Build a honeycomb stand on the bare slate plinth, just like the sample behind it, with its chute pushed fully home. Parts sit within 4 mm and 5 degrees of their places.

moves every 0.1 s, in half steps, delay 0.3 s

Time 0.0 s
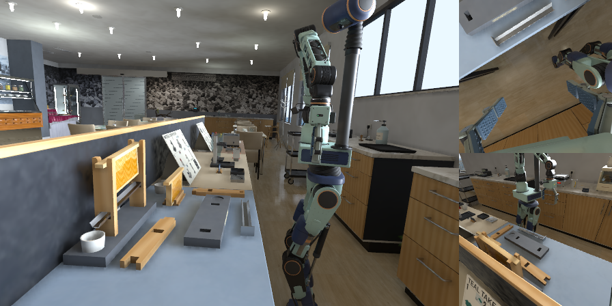C510 R575539465500600500525500597138e577421538

hold
B500501500
B500504501
B499507503
B498511505
B498514506
B498518506
B498521508
B497524509
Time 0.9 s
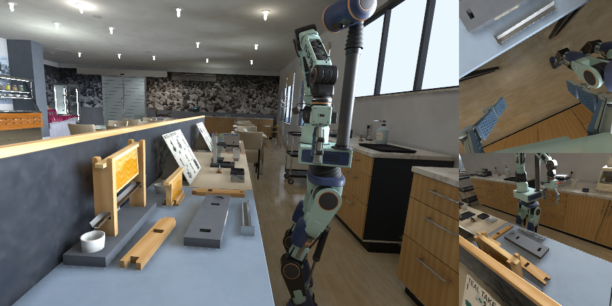C510 R576539460500600500524500597138e577421533

B497526510
B496528511
B496531512
B496533513
B496535513
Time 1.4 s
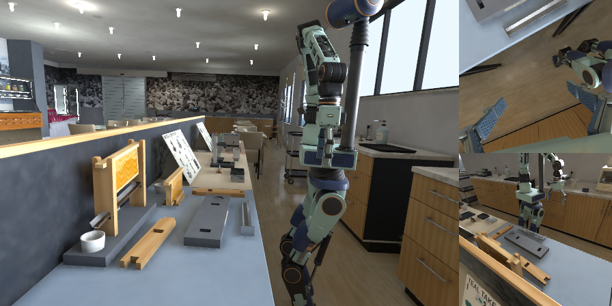C510 R578539445500600500521500598138e577421518

B495536514
B495537515
B495538515
B495538515
B495538514
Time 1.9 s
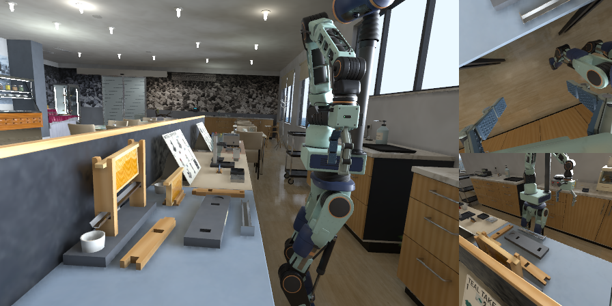C510 R582539424500600500515500599138e577421497

B495538514
B495537514
B495536514
B496535514
B496533513
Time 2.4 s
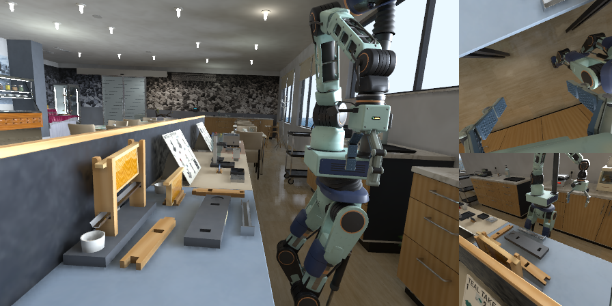C510 R587539403500600500510500599138e578421474

B496531512
B496529511
B497527511
B497524510
B497521508
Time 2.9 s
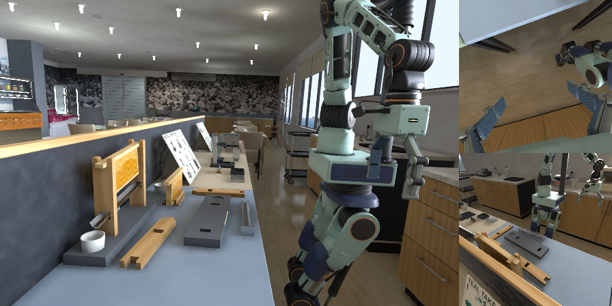C510 R593539384500600500505500600138e580421454

B498518506
B498515505
B499511505
B499508503
B499504502
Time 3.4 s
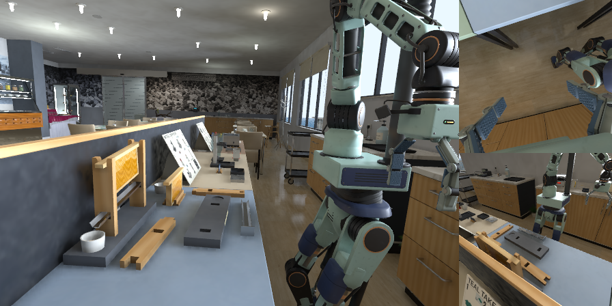C510 R597539371500600500502500600138e582421442

hold
hold
hold
hold
hold
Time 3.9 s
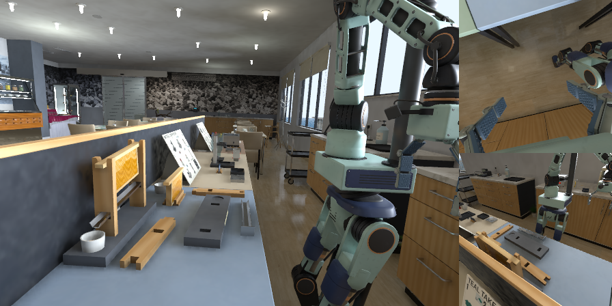C510 R598539368500600500501500600138e583421440

hold
R491502503500502500460
R478504508500506500460
R463508514500512500460
R447514520498518499460
R427518529498524499465
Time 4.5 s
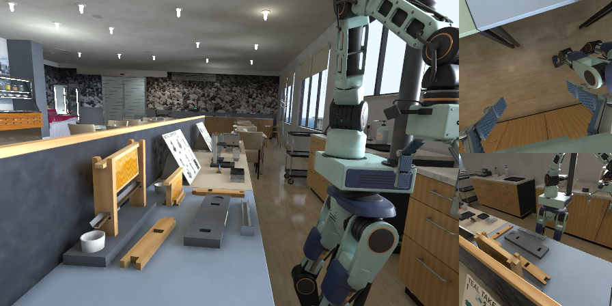C510 R596540369500600500503500600128e582421441

R411520535498528499500
R405522537498530499500
R405522537498530499500
R405522537500532500500
R405522537500532500500
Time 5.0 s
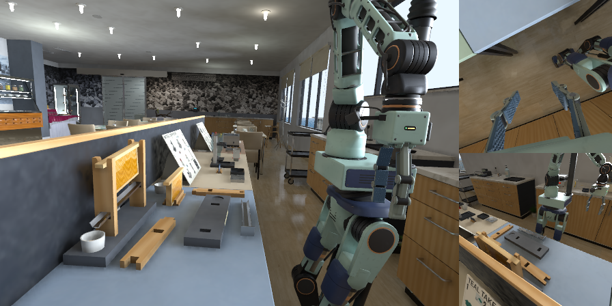C510 R576545377501600498526502596080e578419446

R405522537498530499500
R402522537498530499500
R405522537500530500500e459514512
R406522535500532500500
R406522535500530500500
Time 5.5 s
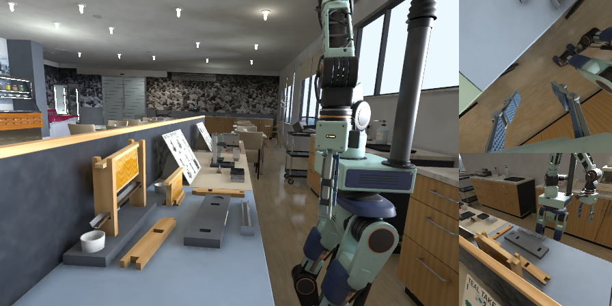C510 R552550386502600497551502586080e570421450

R405522537499530502500
R405522537497530501500
R405522537498530499500
R404524535500530500500
R404524535499532502500
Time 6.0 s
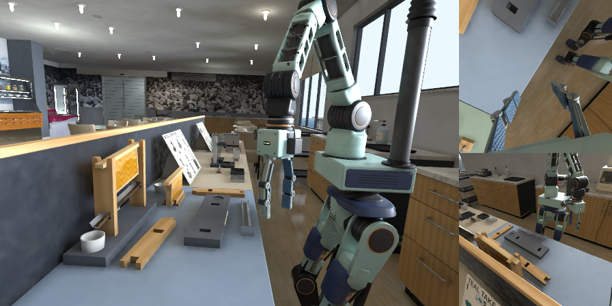C510 R523557397502600495576502565080e558427453

R405522537497532501500e454532513
R405522537497530501500e453536515
R405524537500530500500e453540510
R406526535500530500500
R405526537499530502500
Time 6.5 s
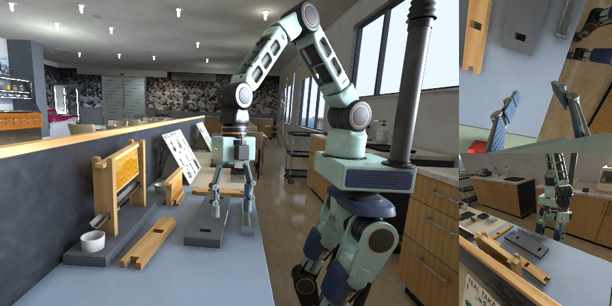C510 R496564407502600493592501540080e545436456

R404528535499532502500
R406528535499530502500
R407530533497530501500
R407534533497530501500
R410536533499530502500
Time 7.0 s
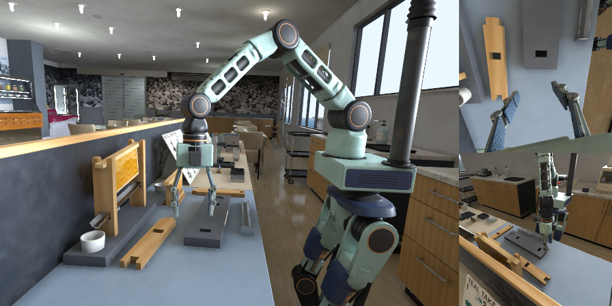C510 R472570416501600492599500514080e532450457

R422536528499522502500
R439534520499514502500
R464532512
R483528504
R496518500
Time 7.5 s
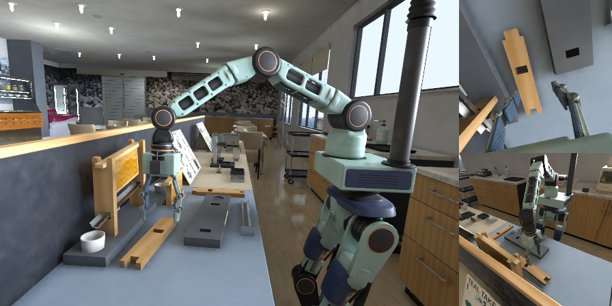C510 R448580425500600491599499488080e521470458

hold
R501502498
hold
hold
hold
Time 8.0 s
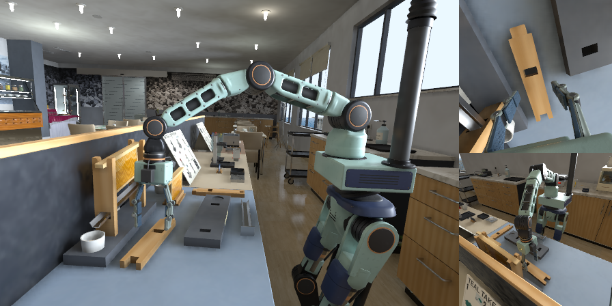C510 R446585426499600491599500488080e520474458

R499512502
R496524502499500502500
R497534501
R498536499497500501500
R499534497
R498524499
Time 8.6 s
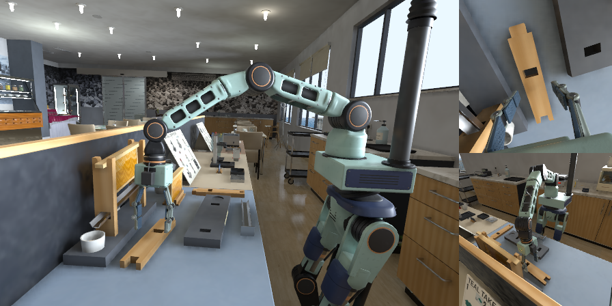C510 R445588426498600490599500488080e519477458

R500514500
R500506500
R500502500
R500502500500500500460
R500500500500500500460
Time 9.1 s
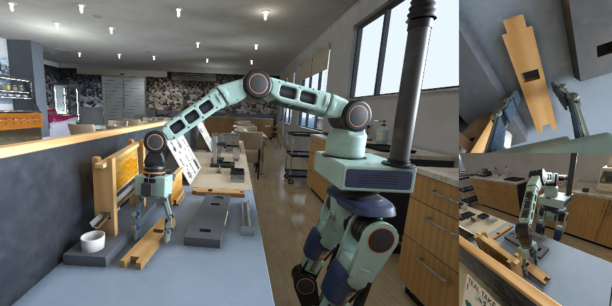C510 R445595426498599489599500488080e518481458

R500500500500500500460
hold
hold
R500500500500500500460
R500500500500500500460
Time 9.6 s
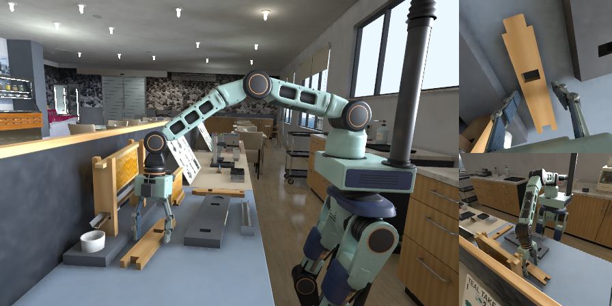C510 R445595426498599489599500488074e518482458

R500500500500500500490
R500500500500500500490
R500500500500500500490
hold
hold
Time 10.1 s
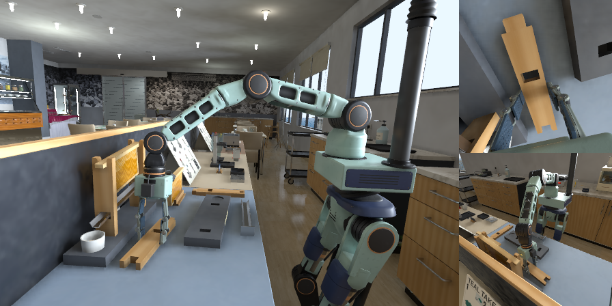C510 R445595426498599489599500488055e518482458

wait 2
R500490500e500494507
R502476501
R502456504497500501500
R503438509490500501500
R505418518478500500500
R508402524468500501500
R509396530465498503500
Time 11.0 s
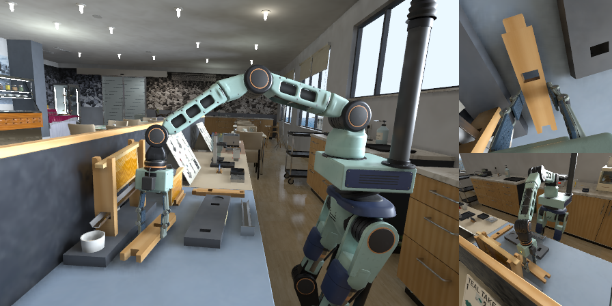C510 R445587426498599486599501488055e519474462

R510396528463498502500
R510396528463498502500e529458602
R510396528463498502500
R515396529463498502500
R520396527460498503500
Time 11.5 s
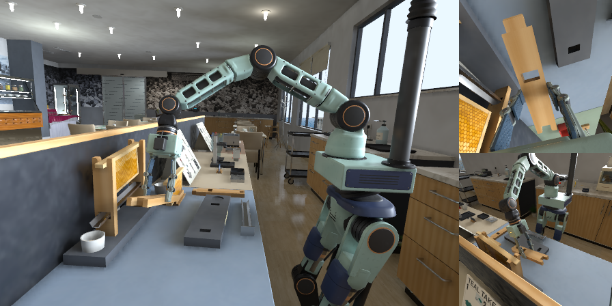C510 R448556435494588453599500489055e527456487

R526398526460498503500
R534402524463498502500
R548410521463498502500e553484577
R562418521463498502500
R578432519460498503500
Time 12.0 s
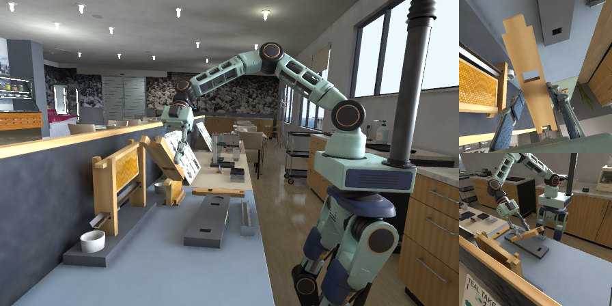C510 R455532441492569428599500490055e539448509

R591454511460496503500
R591496499463496502500
R583534494461496501500
R556568486460498503500e499612587
R530590483462498504500e474646574
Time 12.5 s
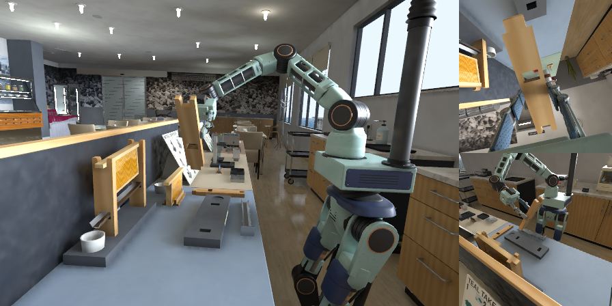C510 R476518445491540409600501491055e556447529

R512600481463498502500e462664552
R505600482466498502500
R506590483470498502500
R504574486475500503500
R503554492484502502500
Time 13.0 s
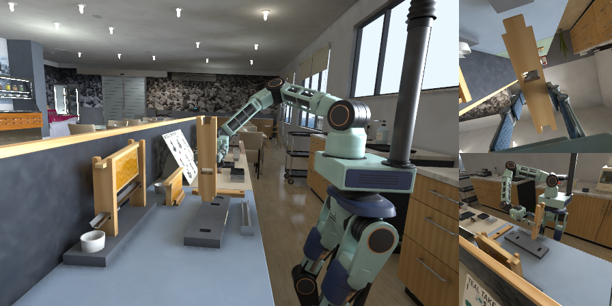C510 R484544440493501400600501493055e550486546

R499538497
R500518500500500500500
R500506500
R500502500
hold
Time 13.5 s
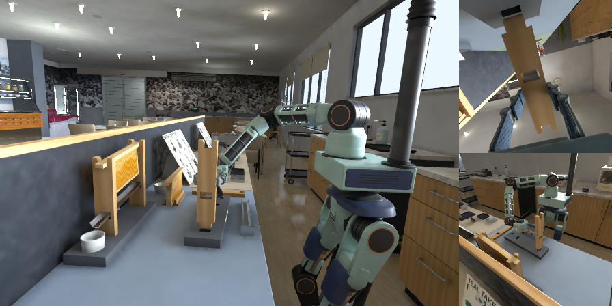C510 R485555439493491401600501493055e547506545

hold
hold
Re493490496
R502500501e472462480
hold
Re453442451
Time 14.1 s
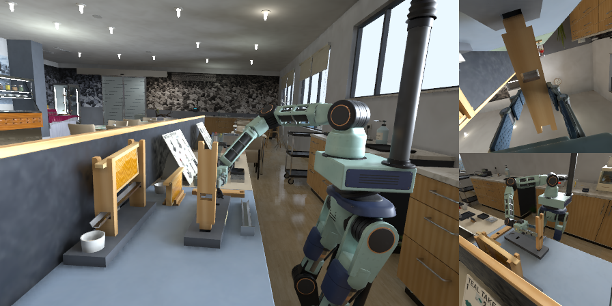C510 R485556439493491401600501492055e546505545

Re442428434
R497498498500500500500e447440430
Re455454433
Re459460431
Re460464425
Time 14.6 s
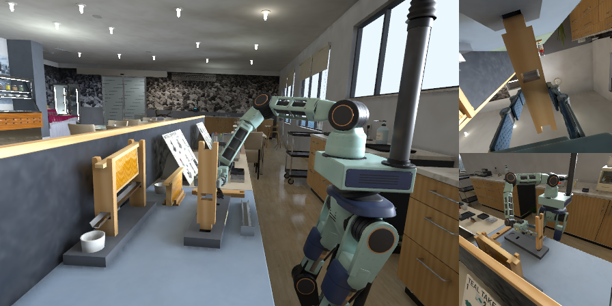C510 R485556439493491401600501492055e534490531

Re463472421
R500498500e466478419
Re469486418
R499498497
Re493500481
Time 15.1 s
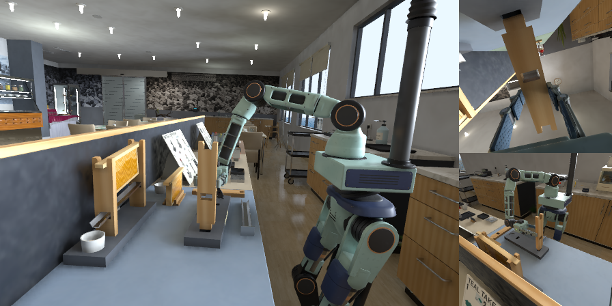C510 R485556439493491401600501492055e524481511

hold
hold
hold
hold
R499502502
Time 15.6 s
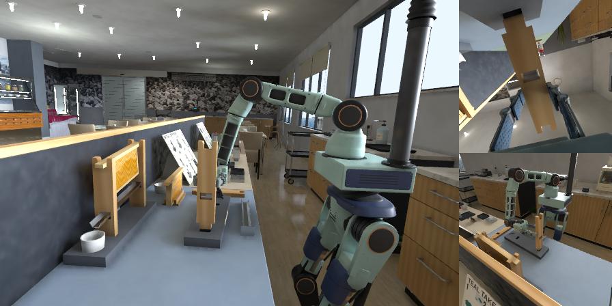C510 R485555439493490401600501493055e521480504

R497504501497502501500
R499508502
R499510502
R500510500
R500510500
R500510500
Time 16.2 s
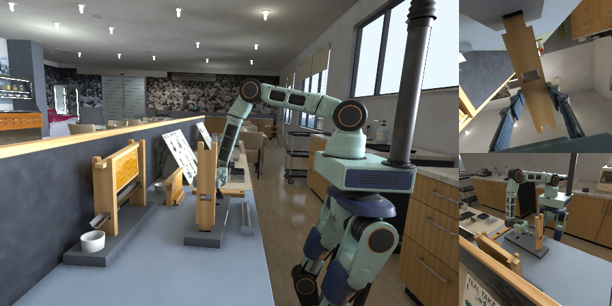C510 R484557439492489401600501492055e521483505

R500510500
R500510500
R500510500
R500510500
R500510500
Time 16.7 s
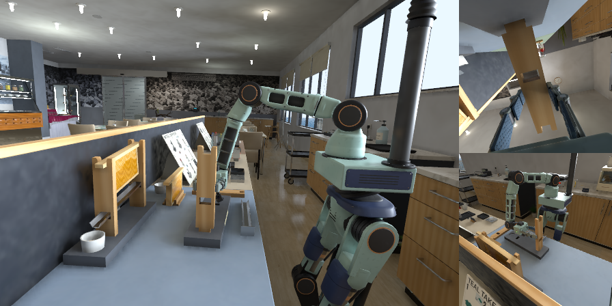C510 R484560439492489401600501492055e520485505

R500508500
R500506500
hold
hold
R500500500
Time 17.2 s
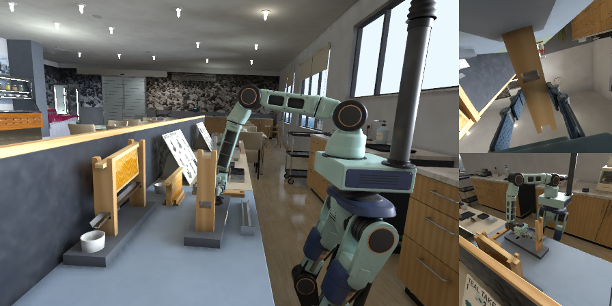C510 R484563439492489401600501492055e520488505

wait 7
R500500500500500500523
hold
hold
hold
hold
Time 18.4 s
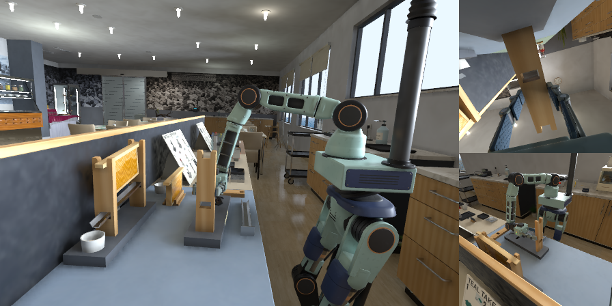C510 R484563439492489401600501492067e520488505

R502500508
R501500520
R502502537500504500500
R504504553504508498505
R509502568506518494500
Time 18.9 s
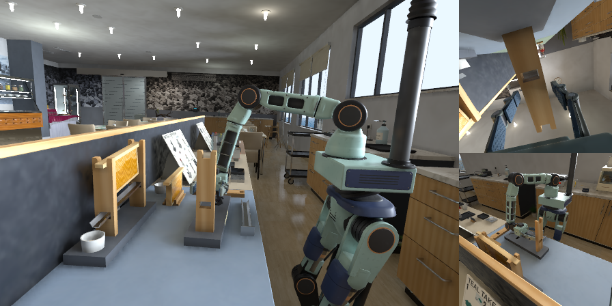C510 R484562442492489401600501491078e520488506

R511498579508528491500
R515498581509532489497
R514498582509534489500e531456537
R515500581509534489500
R516500582510534488500
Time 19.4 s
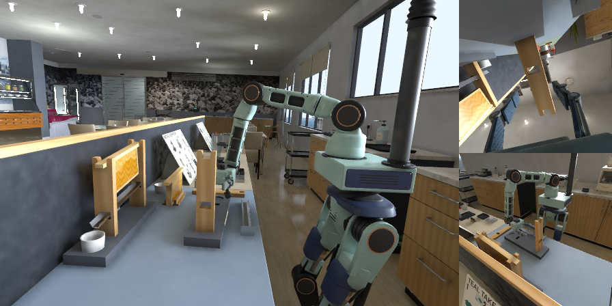C510 R487563462468497405595495468080e527480517

R518500583509534489500
R519502581509532489500
R521504582509532489500
R521504582509534489500e530468519
R521504582510534488500
